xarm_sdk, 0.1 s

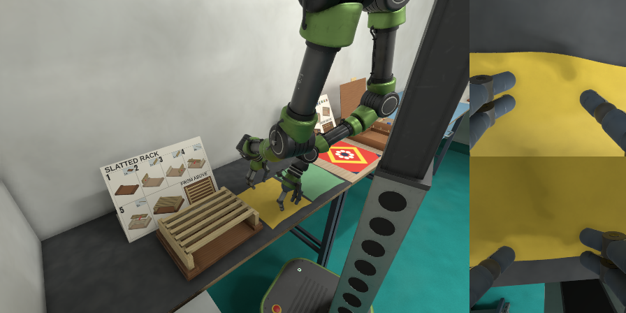R 209 4 40, 0 0 -100, -27 -96 0, 58, tips 0 -39 145, 12 36 147, -12 36 147. L 396 -50 40, 0 0 -100, -27 -96 0, 58, tips 0 38 145, 12 -37 146, -12 -37 146. Base. Camera -87 753 734, 53 -68 -51, -80 -60 -2
right.set_servo_cartesian([209.3, 3.8, 40.2, 179.9, 0.1, -15.9])
right.set_gripper_position(391)
right.move_thumb(0.0, -38.6, 145.4)
right.move_index(11.5, 36.5, 146.7)
right.move_middle(-11.5, 36.4, 146.8)
left.set_servo_cartesian([396.0, -49.5, 40.0, -179.9, 0.2, -15.9])
left.set_gripper_position(389)
left.move_thumb(0.0, 38.1, 145.2)
left.move_index(11.5, -36.6, 146.4)
left.move_middle(-11.5, -36.8, 146.4)
base.move(0.0, 0.0, 0.0)

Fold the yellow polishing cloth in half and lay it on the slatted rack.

right.set_servo_cartesian([210.3, 5.4, 19.5, 179.0, 0.0, -17.6])
right.set_gripper_position(392)
right.move_thumb(0.0, -39.0, 145.6)
right.move_index(11.5, 36.8, 146.7)
right.move_middle(-11.5, 36.6, 146.8)
left.set_servo_cartesian([397.7, -52.9, 19.7, -179.6, -0.2, -17.6])
left.set_gripper_position(393)
left.move_thumb(0.0, 38.4, 145.2)
left.move_index(11.5, -37.0, 146.3)
left.move_middle(-11.5, -37.2, 146.3)
base.move(0.0, -0.1, 0.0)
